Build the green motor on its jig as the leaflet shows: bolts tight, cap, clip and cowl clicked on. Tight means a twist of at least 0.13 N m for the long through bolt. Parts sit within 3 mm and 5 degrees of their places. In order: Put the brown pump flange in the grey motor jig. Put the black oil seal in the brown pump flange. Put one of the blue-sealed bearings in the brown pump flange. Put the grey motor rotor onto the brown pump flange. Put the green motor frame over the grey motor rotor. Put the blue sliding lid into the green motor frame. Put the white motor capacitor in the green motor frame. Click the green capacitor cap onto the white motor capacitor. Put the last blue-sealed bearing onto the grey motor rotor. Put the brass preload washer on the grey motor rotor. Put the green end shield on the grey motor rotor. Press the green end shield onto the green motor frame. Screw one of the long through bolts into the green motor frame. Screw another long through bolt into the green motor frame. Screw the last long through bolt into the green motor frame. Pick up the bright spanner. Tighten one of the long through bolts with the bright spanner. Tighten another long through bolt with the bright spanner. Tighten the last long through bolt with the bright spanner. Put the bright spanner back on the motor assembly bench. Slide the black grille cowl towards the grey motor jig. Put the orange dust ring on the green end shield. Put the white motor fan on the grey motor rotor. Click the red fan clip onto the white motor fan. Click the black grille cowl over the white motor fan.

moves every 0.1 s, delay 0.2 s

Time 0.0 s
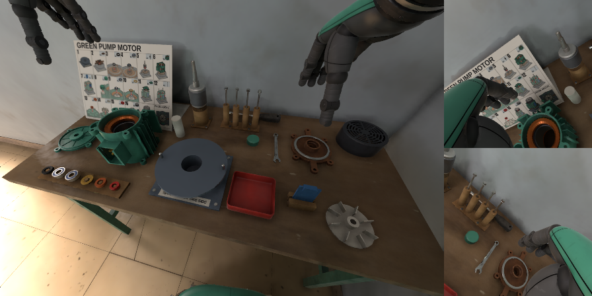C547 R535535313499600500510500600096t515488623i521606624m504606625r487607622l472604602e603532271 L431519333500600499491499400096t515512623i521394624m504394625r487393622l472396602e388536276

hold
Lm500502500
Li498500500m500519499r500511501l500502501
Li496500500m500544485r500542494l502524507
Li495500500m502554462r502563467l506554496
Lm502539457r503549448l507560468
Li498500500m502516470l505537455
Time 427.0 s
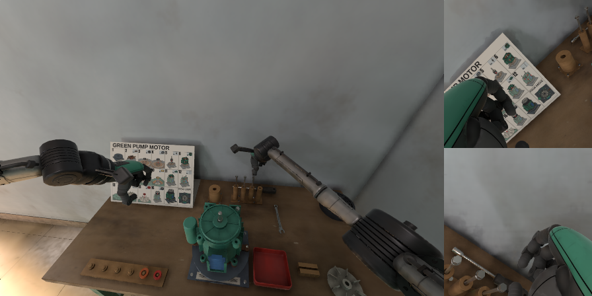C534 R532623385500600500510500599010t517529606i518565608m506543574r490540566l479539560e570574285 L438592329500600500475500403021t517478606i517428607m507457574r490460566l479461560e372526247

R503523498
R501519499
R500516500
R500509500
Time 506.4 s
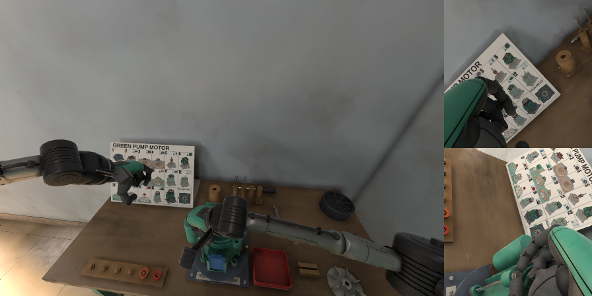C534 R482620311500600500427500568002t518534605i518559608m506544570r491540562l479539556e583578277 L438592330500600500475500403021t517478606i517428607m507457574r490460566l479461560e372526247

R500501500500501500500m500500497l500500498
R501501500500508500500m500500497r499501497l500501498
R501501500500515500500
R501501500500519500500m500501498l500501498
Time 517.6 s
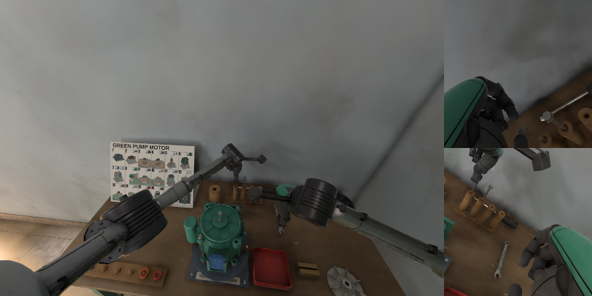C534 R539606322500600500518500598012t517528606i517566608m506543574r490540566l479539560e609572256 L512633386500600500490500401010t517471606i518436608m506457575r490460566l478462560e456574297

hold
hold
Lt500495500i500505500
hold
Li500506500
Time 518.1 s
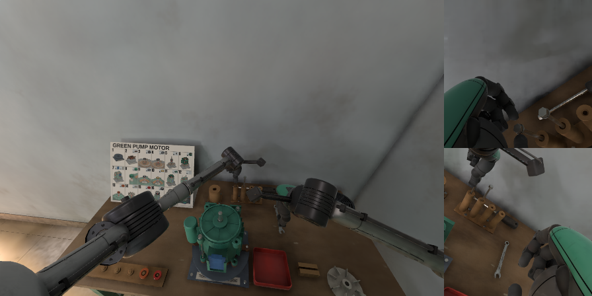C534 R539606322500600500518500598012t517528606i517566608m506543574r490540566l479539560e609572256 L512634386500600500490500401008t517470606i518437608m506457575r490460566l478462560e456575297

Lt500498500i501506499
Li501506499
Lt500498500i501506500
Lt500500499i500501499m500499500l501499500
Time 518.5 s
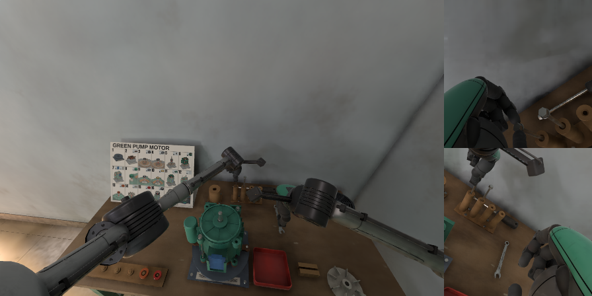C534 R539606322500600500518500598012t517528606i517566608m506543574r490540566l479539560e609572256 L512634386500600500490500401001t517466607i519443608m506457574r490460566l478462560e456575297

Lt501497497i501503497m500499498r500500498l501499498
Lt501494496i501505496m501500497r500500497
Li501505497m500500497r500500497l501500497
Li501507497m500500497r500500497
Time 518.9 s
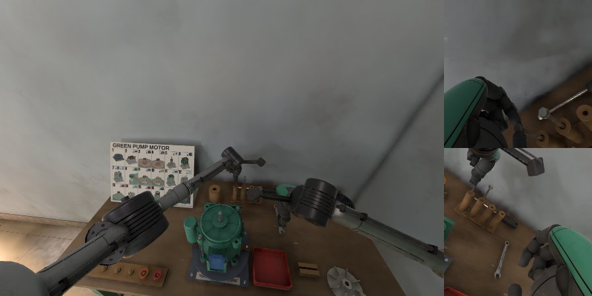C534 R539606322500600500518500598012t517528606i517566608m506543574r490540566l479539560e609572256 L512634386500600500490500401001t518466606i519443608m506456573r490460564l479461558e456575297

Lm500500497r500500497l500500498
Lm500500497r500500497l500500498
hold
Lt500494497m500500497r500500497l500499498
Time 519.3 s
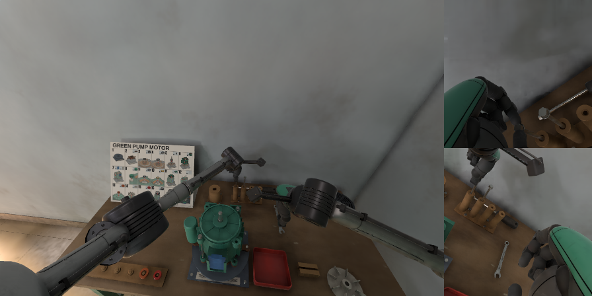C534 R539606322500600500518500598012t517528606i517566608m506543574r490540566l479539560e609572256 L512634386500600500490500401001t518466606i519444608m506456568r490460560l479461555e456575297

L500498499
L500489499m500500497r500499498l500499498
L500477500
L500462500m500499498r500499498l500499498e490491507
L499452499500501500500e488488509
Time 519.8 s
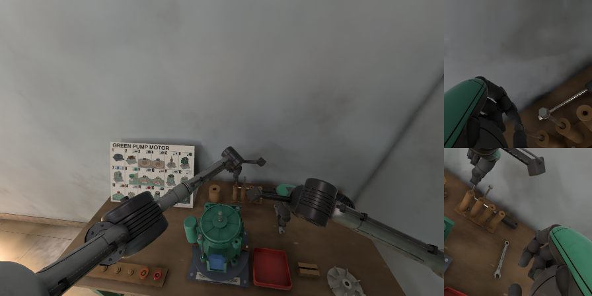C534 R539606322500600500518500598012t517528606i517566608m506543574r490540566l479539560e609572256 L512633386500600500490500401001t518466606i519444608m506456565r490460558l479460553e455575297

L498446498500504500500e486487509
L496446497500508500500i501507496m500499499r499498499e485487509
L493452496500513500500
L491460495499518501500
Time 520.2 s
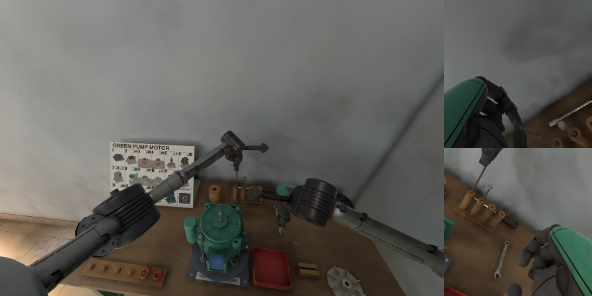C534 R539606322500600500518500598012t517528606i517566608m506543574r490540566l479539560e609572256 L512616386500600501488501401001t518466606i519444608m506455564r490459556l478459551e450571300

L490467495499520501500
L491470495500520500500
L491473495500520500500
L491472495500520500500
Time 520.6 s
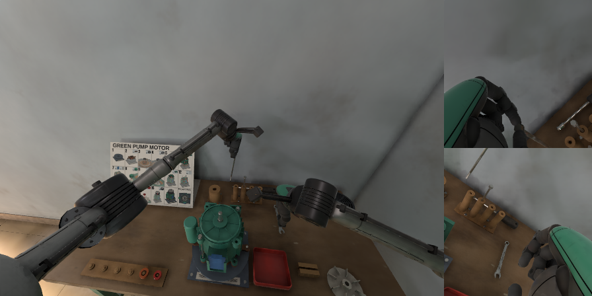C534 R539606322500600500518500598012t517528606i517566608m506543574r490540566l479539560e609572256 L509597384500600501463500407002t518466606i519444608m506455563r490457556l478459551e441567302

L491473494499520500500
L491473494499519500500
L491473495500520500500
L491473495500520500500
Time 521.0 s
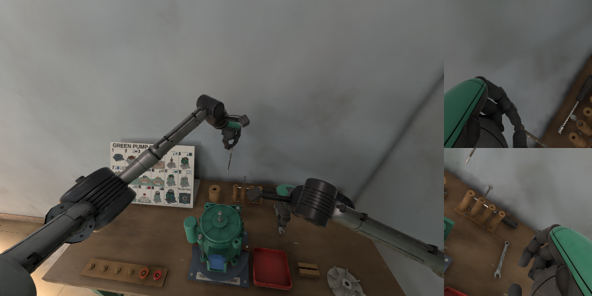C534 R539606322500600500518500598012t517528606i517566608m506543574r490540566l479539560e609572256 L505587382500600500439500421001t518466606i519444608m506455563r490457556l478459551e437563303

L490474493499520500500
L491476491499519500500
L490481488500519500500
L490486483500520500500
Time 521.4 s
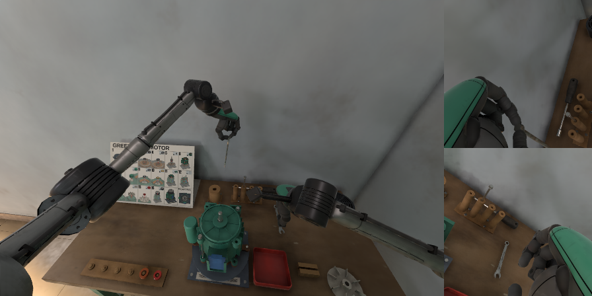C534 R539606322500600500518500598012t517528606i517566608m506543574r490540566l479539560e609572256 L502576380500600500420500440001t518466606i519444608m506455563r490457556l478459551e435558305

L488491478500520500500
L488495475499519500500
L488498472499519501500
L488499470499520501500
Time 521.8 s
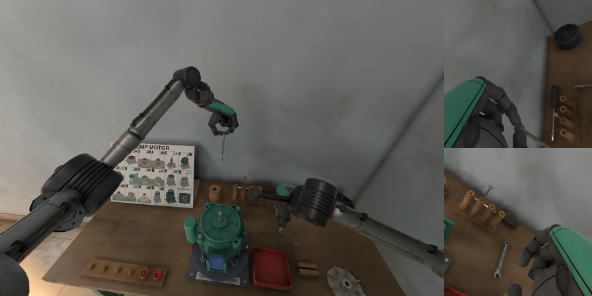C534 R539606322500600500518500598012t517528606i517566608m506543574r490540566l479539560e609572256 L497571372500600501407501464001t518466606i519444608m506455563r490457556l478459551e431558304

L488500469499520500500
L488501470499520500500
L488501470499519500500
L488501470499519501500e487504495
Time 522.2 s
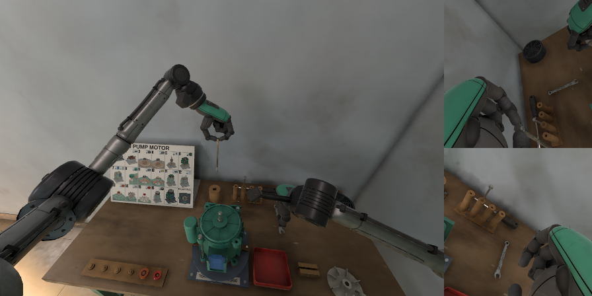C534 R539606322500600500518500598012t517528606i517566608m506543574r490540566l479539560e609572256 L493570361501600501400501491001t518466606i519444608m506455563r490457556l478459551e426561302

L488501470499520501500
L488501470499520501500
L489501470499519500500e488501495
L490502472500518500500e484497495
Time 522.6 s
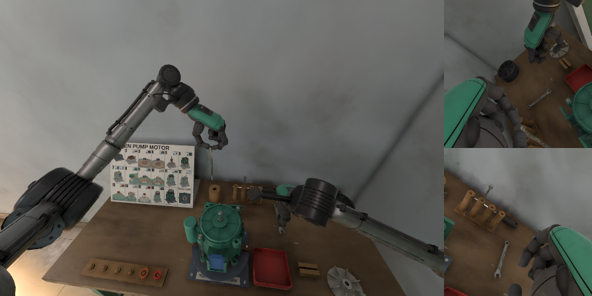C534 R539606321500600500518500598012t517528606i517566608m506543574r490540566l479539560e609572256 L488570349500600501402500519001t518466606i519444608m506455563r490457556l478459551e421563300

L491509477499515501500e482496494
L493517483499511501500e484499493
L497521491e489503493
L500521496499502500500
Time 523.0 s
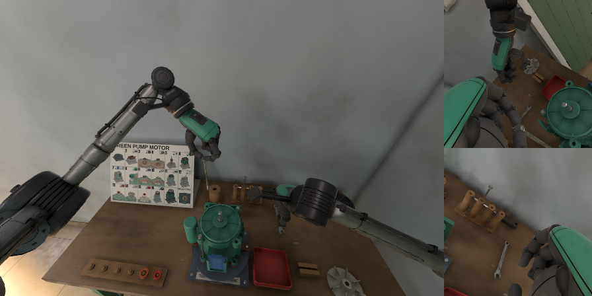C534 R539606322500600500518500598012t517528606i517566608m506543574r490540566l479539560e609572256 L485571339500600501408500539001t518466606i519444608m506455563r490457556l478459551e416562298

L500514499
hold
L500500500
hold
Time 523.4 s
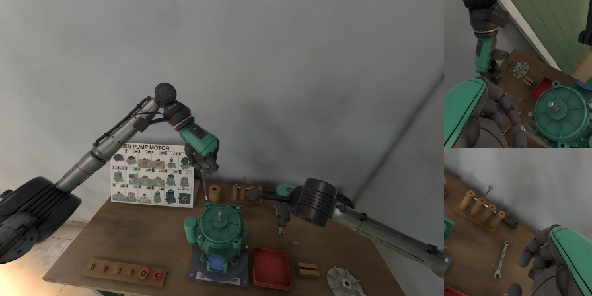C534 R539606322500600500518500598012t517528606i517566608m506543574r490540566l479539560e609572256 L484579337500600500410500544001t518466606i519444608m506455563r490457556l478459551e413564296

hold
L500499501496500500500
L500499502493500500500
L501499502492500501500
L500499501494500501500
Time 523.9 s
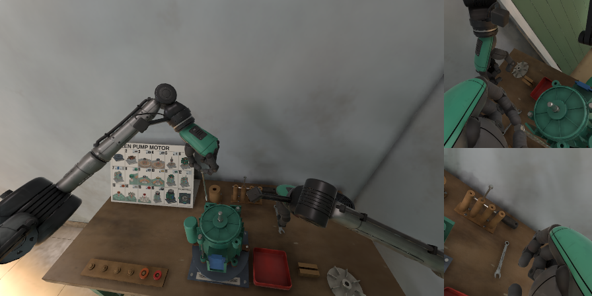C534 R539606322500600500518500598012t517528606i517566608m506543574r490540566l479539560e609572256 L484579337500600496410502544001t518466606i519444608m506455563r490457556l478459551e414564297

L500499501496500501500
hold
hold
hold
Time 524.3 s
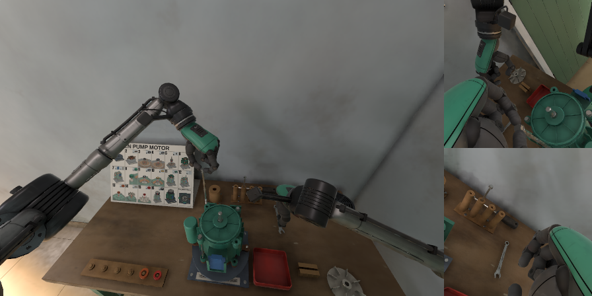C534 R539606322500600500518500598012t517528606i517566608m506543574r490540566l479539560e609572256 L484579337499599489410504543001t518466606i519444608m506455563r490457556l478459551e416563298

L500501500
L500503500
L500505500
L500506500
L500506500
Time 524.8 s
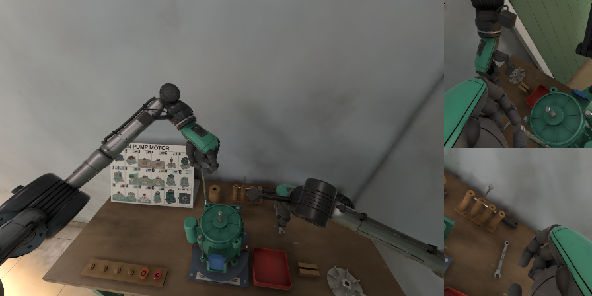C534 R539606322500600500518500598012t517528606i517566608m506543574r490540566l479539560e609572256 L484580337499599489410504543001t518466606i519444608m506455563r490457556l478459551e416564297

L500506500
L500506500499500500500
L500506500
L500506500
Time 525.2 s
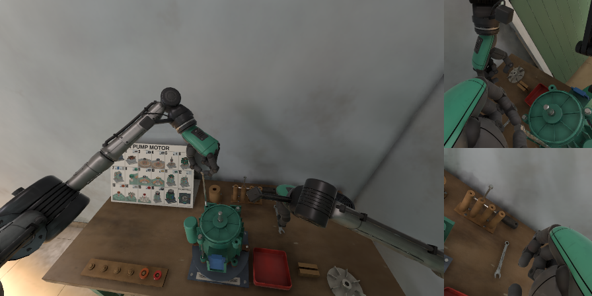C534 R539606322500600500518500598012t517528606i517566608m506543574r490540566l479539560e609572256 L484582337499599489410504543001t518466606i519444608m506455563r490457556l478459551e416565297

L500506500
L500506500
L500505500
L500505500
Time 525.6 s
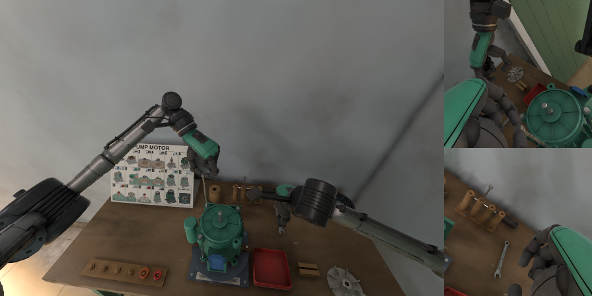C534 R539606322500600500518500598012t517528606i517566608m506543574r490540566l479539560e609572256 L484585337499599488410504543001t518466606i519444608m506455563r490457556l478459551e416566296

L500506500
L500506500
hold
hold
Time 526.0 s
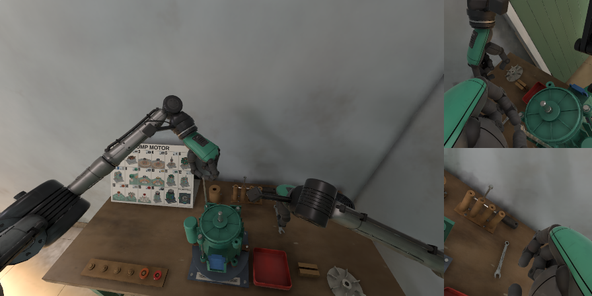C534 R539606322500600500518500598012t517528606i517566608m506543574r490540566l479539560e609572256 L484587337499599488410504543001t518466606i519444608m506455563r490457556l478459551e416567296

hold
L500515500
L500531500
L500542500
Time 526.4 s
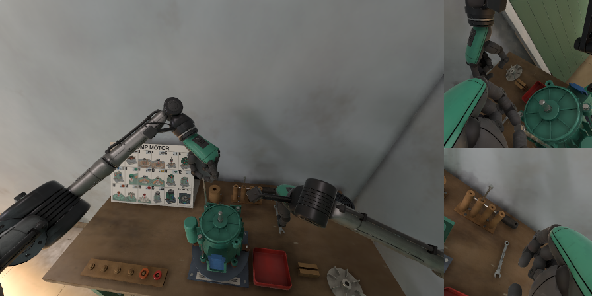C534 R539606322500600500518500598012t517528606i517566608m506543574r490540566l479539560e609572256 L484588337499599488410504543001t518466606i519444608m506455563r490457556l478459551e416568296

L500541500
L500537500
L500529500
L500516500
